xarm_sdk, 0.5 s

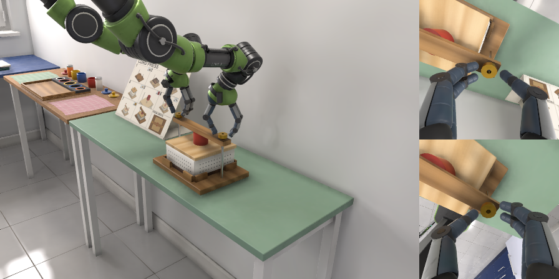R 632 -123 191, 3 -3 -100, 60 -80 5, 37, tips 0 -28 146, 12 26 146, -12 27 147. L 631 122 190, 2 -4 -100, -30 95 -4, 37, tips 0 28 145, 12 -27 146, -12 -27 146. Base. Camera -99 -971 631, 57 72 -39, 79 -62 1
right.set_servo_cartesian([631.6, -123.0, 190.8, 177.4, -0.2, 37.3])
right.set_gripper_position(253)
right.move_thumb(0.0, -27.8, 145.5)
right.move_index(11.5, 26.4, 146.3)
right.move_middle(-11.5, 27.1, 146.9)
left.set_servo_cartesian([631.0, 122.2, 190.5, -177.6, 0.4, -162.5])
left.set_gripper_position(251)
left.move_thumb(0.0, 27.7, 145.1)
left.move_index(11.5, -26.6, 146.4)
left.move_middle(-11.5, -26.7, 146.3)
base.move(0.0, 0.0, 0.0)

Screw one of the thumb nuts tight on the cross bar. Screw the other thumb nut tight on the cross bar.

right.set_servo_cartesian([630.8, -123.1, 191.2, 177.0, -0.4, 109.1])
right.set_gripper_position(255)
right.move_thumb(0.0, -28.7, 145.5)
right.move_index(11.5, 26.5, 146.2)
right.move_middle(-11.5, 27.2, 146.8)
left.set_servo_cartesian([629.8, 121.7, 191.0, -177.1, 0.2, -90.8])
left.move_thumb(0.0, 27.4, 145.0)
left.move_index(11.5, -26.7, 146.3)
left.move_middle(-11.5, -27.3, 146.2)
base.move(-0.1, 0.1, 0.0)
